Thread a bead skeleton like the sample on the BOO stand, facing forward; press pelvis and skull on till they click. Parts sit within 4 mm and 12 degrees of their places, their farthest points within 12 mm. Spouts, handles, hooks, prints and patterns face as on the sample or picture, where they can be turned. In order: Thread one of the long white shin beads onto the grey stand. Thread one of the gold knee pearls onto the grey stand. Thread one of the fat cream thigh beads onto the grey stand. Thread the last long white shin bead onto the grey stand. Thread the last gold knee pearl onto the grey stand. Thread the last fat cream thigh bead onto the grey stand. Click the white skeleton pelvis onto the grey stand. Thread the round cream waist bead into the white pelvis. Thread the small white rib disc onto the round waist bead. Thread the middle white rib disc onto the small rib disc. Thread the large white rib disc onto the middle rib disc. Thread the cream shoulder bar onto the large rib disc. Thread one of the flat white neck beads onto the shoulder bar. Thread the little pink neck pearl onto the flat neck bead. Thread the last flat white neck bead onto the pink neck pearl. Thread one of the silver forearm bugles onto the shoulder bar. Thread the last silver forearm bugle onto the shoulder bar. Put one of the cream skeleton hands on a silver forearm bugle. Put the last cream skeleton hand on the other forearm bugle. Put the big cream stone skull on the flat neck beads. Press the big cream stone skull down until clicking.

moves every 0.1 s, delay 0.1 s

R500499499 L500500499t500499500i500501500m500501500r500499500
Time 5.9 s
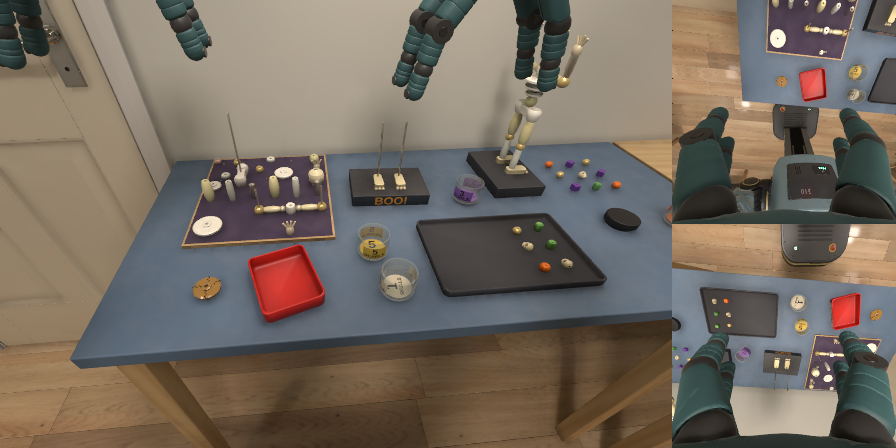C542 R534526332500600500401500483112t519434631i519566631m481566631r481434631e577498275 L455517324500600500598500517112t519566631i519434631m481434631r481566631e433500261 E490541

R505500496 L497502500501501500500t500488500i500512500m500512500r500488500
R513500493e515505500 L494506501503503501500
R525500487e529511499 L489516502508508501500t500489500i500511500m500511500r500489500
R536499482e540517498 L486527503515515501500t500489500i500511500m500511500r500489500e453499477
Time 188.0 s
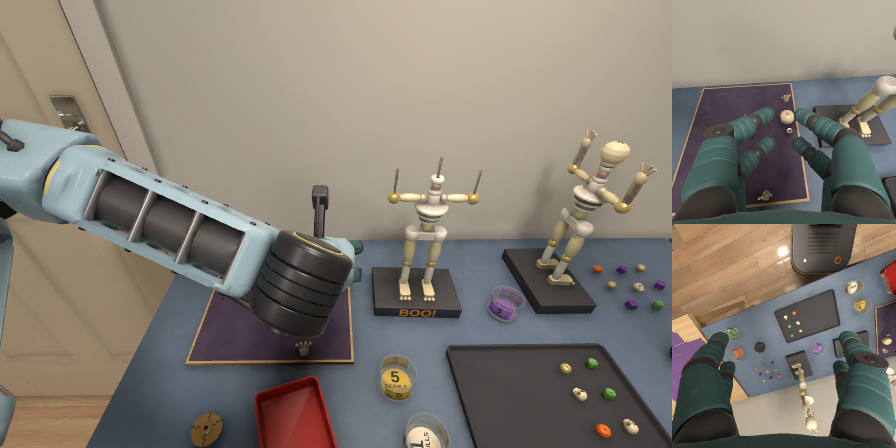C537 R595527281500600500406500534112t519434631i519566631m481566631r481434631e606509214 L497584337506561579600500492019t519518631i519482631m481482631r481518631e422530309 E520537

L500501504
L502506509
L505519517
L508531522
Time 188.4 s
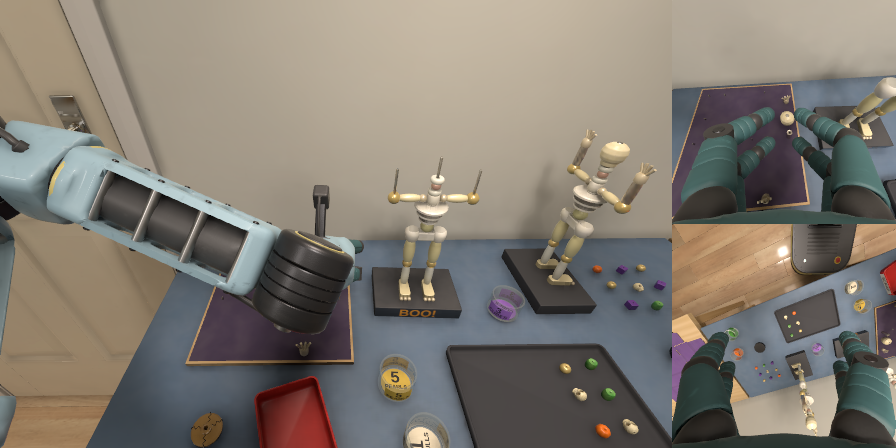C537 R595527280500600500406500534112t519434631i519566631m481566631r481434631e606509214 L497585339506561579600500492019t519518631i519482631m481482631r481518631e422531309 E520537

L509539524499499499500
L508541522
L506536517
L504529511
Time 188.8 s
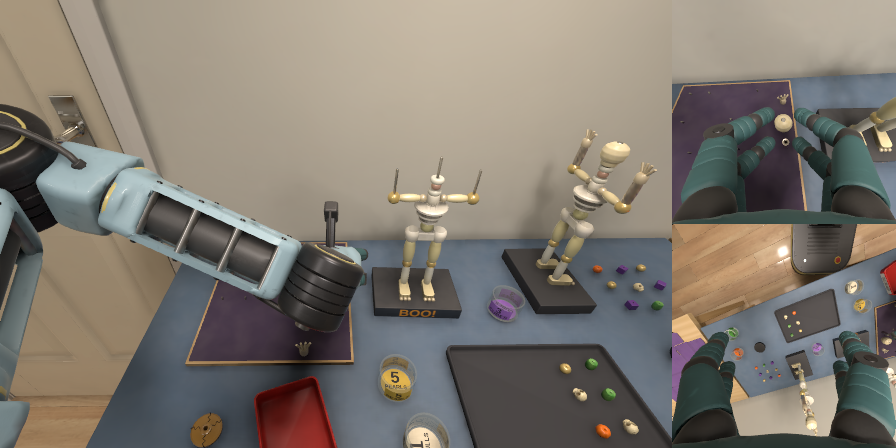C537 R595527281500600500406500534112t519434631i519566631m481566631r481434631e606509214 L500597346505562578600500493020t519518631i519482631m481482631r481518631e426536312 E520537

L502518506
hold
hold
hold
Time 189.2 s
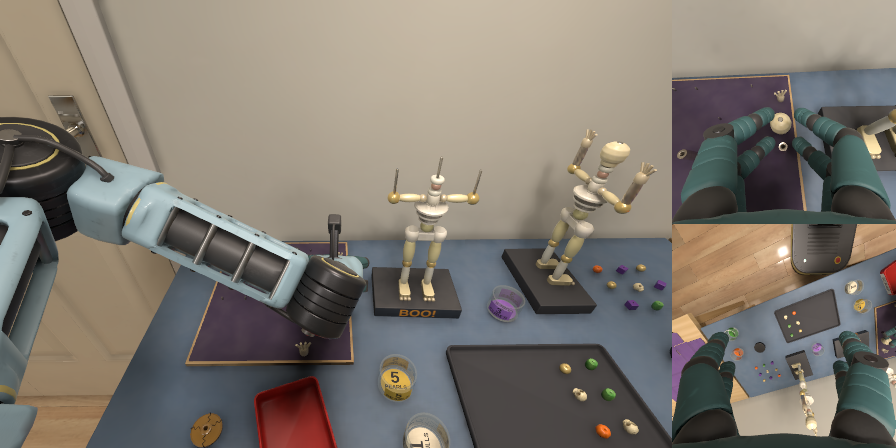C537 R595527280500600500406500534112t519434631i519566631m481566631r481434631e606509214 L501603348506562578600499493020t519518631i519482631m481482631r481518631e428540314 E520537

L499500499
hold
L499504499e502500501
L499511499501501501500e505502502
L499516499
L499517499
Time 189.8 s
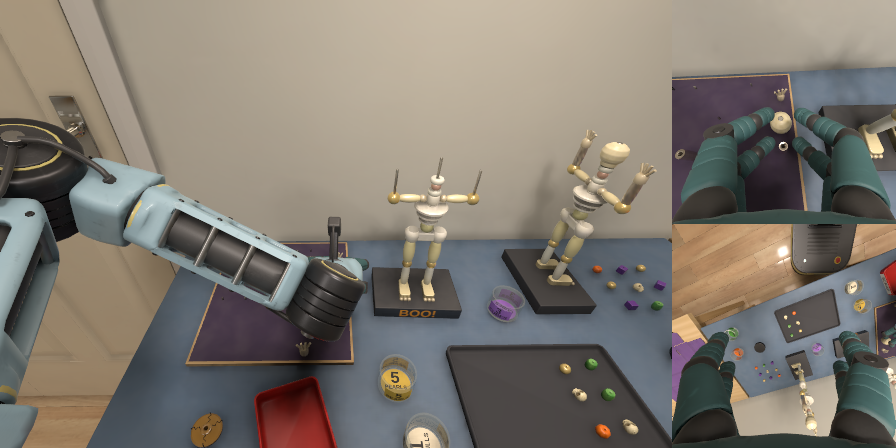C537 R595527280500600500406500534112t519434631i519566631m481566631r481434631e606509214 L501605349506562578600500493020t519518631i519482631m481482631r481518631e428540314 E520537

L499513499
hold
hold
hold
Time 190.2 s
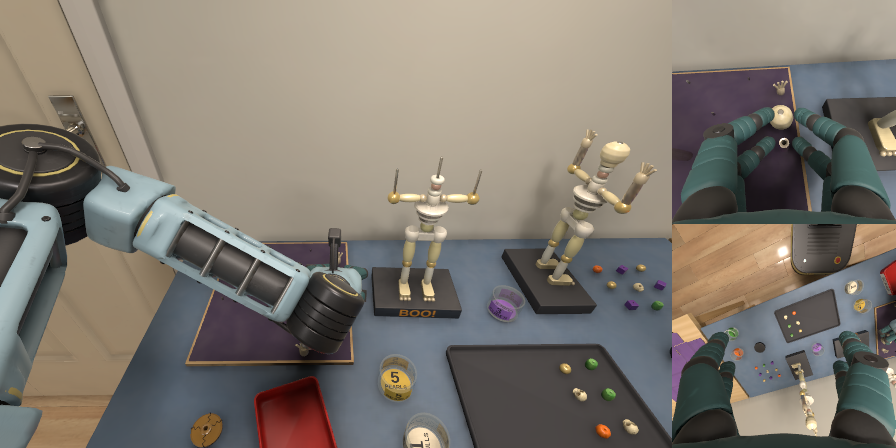C537 R595527280500600500406500534112t519434631i519566631m481566631r481434631e606509214 L501609349506561579600500492020t519518631i519482631m481482631r481518631e430542315 E520537

Lt500495500i500505500m500505500r500495500
hold
Lt500495500i500505500m500505500
Lt500498499i500504499m500504499r500497499
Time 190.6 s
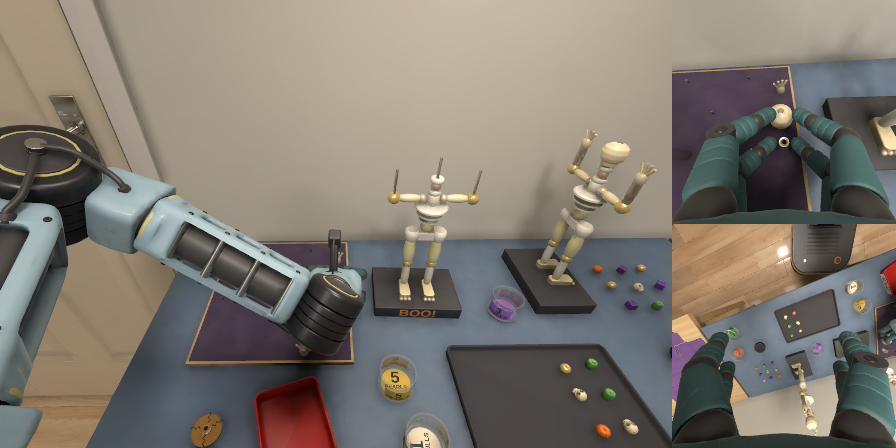C537 R595527280500600500406500534112t519434631i519566631m481566631r481434631e606509214 L501609348506561579600500492016t519516631i519484631m481484631r481516631e430542315 E520537

Lt500496499i500507498m500507498r500494498
Lt500497499
Lt500497499i500505498m500506498r500493498
L500500500t500502501i500497501m500500501r500499500
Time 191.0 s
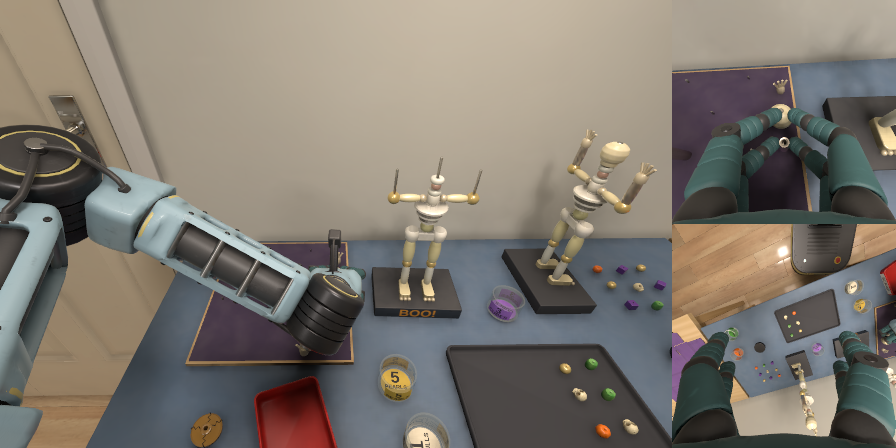C537 R595527280500600500406500534112t519434631i519566631m481566631r481434631e606509214 L501609348506561579600500492005t519511630i519490630m481488631r481513631e430542315 E520537

Lt500502501
Lr500499500
L499500499m500501499
Lm500502499r500498500
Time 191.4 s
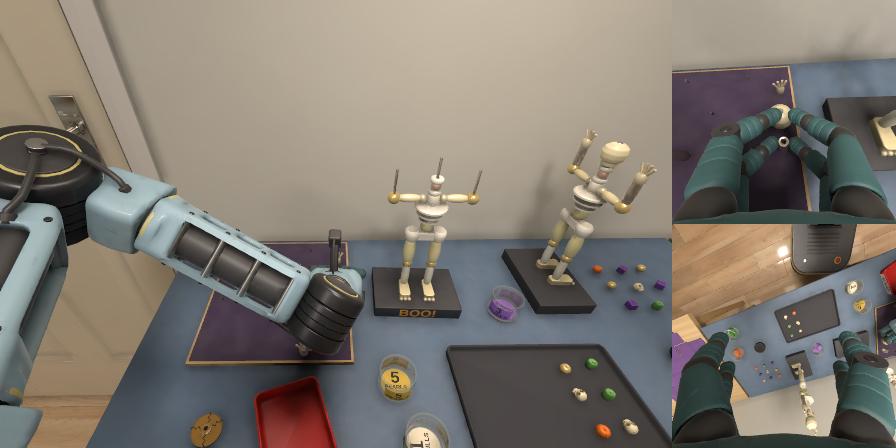C537 R595527280500600500406500534112t519434631i519566631m481566631r481434631e606509214 L501609349506561579600500492006t519512631i519489631m481487632r481513631e430542315 E520537

L499496499
L499490499
L500479499m500502499r500497500
L500467499
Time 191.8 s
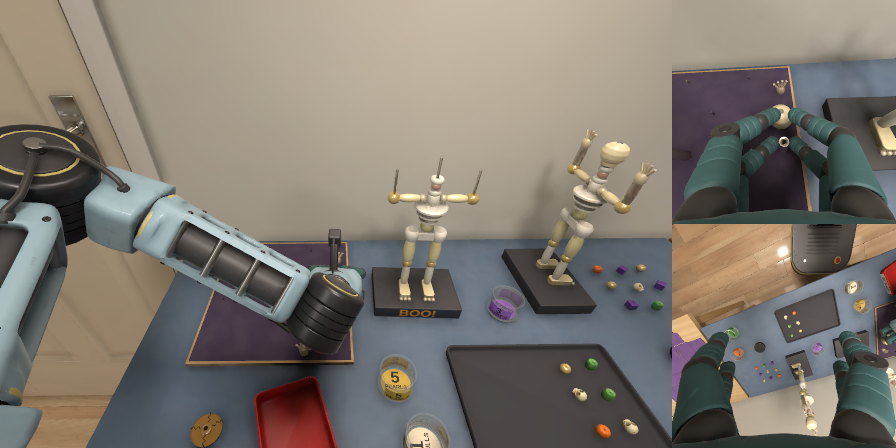C537 R595527280500600500406500534112t519434631i519566631m481566631r481434631e606509214 L501609348506561579600500492007t519512631i519489631m481487631r481513632e430541315 E520537

L501454499m500503499
L501443498r500497499e490474488
L503436496
L505433495
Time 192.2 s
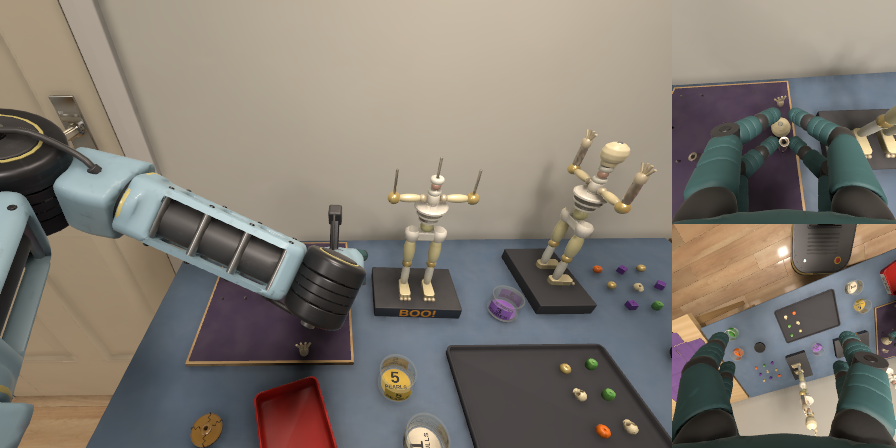C537 R595527280500600500406500534112t519434631i519566631m481566631r481434631e606509214 L501596348506562579600500492007t519512631i519489631m481487631r481513632e427536313 E520537

L508433493r500497498
L510433492m500504499
L513434490500501500500
L516435488500502500500e510473488
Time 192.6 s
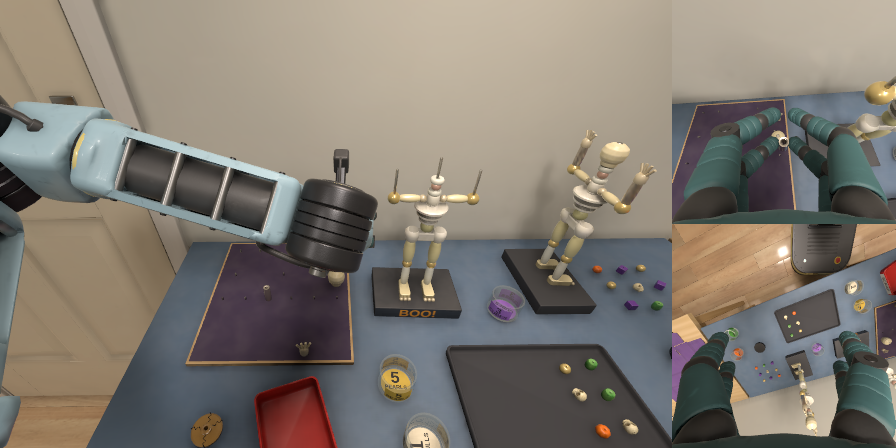C537 R595527280500600500406500534112t519434631i519566631m481566631r481434631e606509214 L504575347506562579600500492007t519512631i519489631m481487631r481512631e425528309 E520537

L521437486500503500500
L527440484501504500500
L534447483501505500500r500496498
L543454484501507500500m500504498
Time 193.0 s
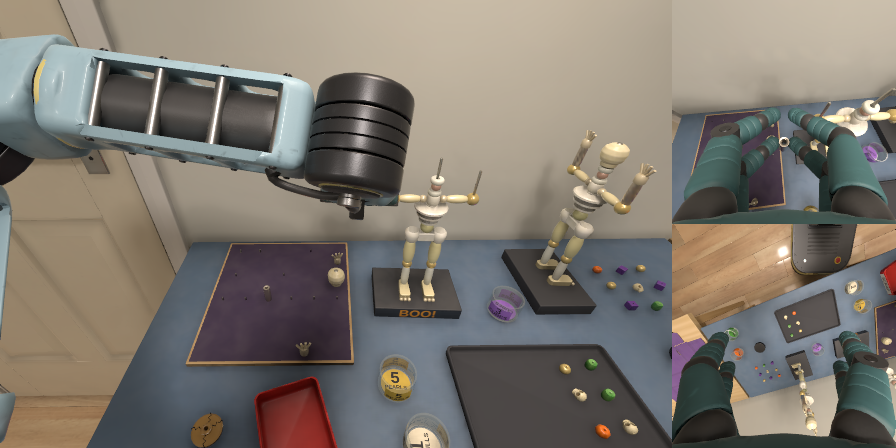C537 R595528280500600500406500534112t519434631i519566631m481566631r481434631e606509214 L510555343508562578599500490007t519512631i519489631m481487631r481513631e429520305 E520537

L551465488500509500500
L558477495500512500500r500496499
L561487504500512499500
L561492514501512499500m500504499
